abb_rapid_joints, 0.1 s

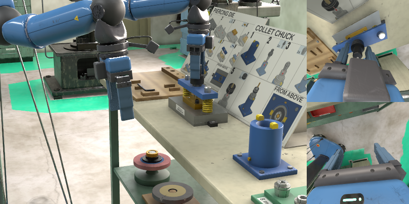R joints 8 19 88 1 -100 132, 574 -283 139, 13 -1 -99, 64 -76 9, 94. L joints -3 28 72 0 -100 8, 602 189 123, 0 0 -100, 9 -100 0, 51. Torso joints 830. Base. Camera 1061 -1270 489, -37 88 -29, 92 38 0
T_ROB_R: MoveAbsJ [8.1,19.5,87.6,0.6,-99.9,131.7], vmax, fine, tool0;
T_ROB_R: g_MoveTo 94.0;
T_ROB_L: MoveAbsJ [-2.9,28.1,71.5,0.0,-99.6,8.2], vmax, fine, tool0;
T_ROB_L: g_MoveTo 51.4;
Set_torso [830.4];
Set_base [0.0,0.0,0.0];

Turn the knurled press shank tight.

T_ROB_L: MoveAbsJ [-3.0,28.2,71.5,0.0,-99.7,35.2], vmax, fine, tool0;
Set_base [0.0,-0.1,0.0];
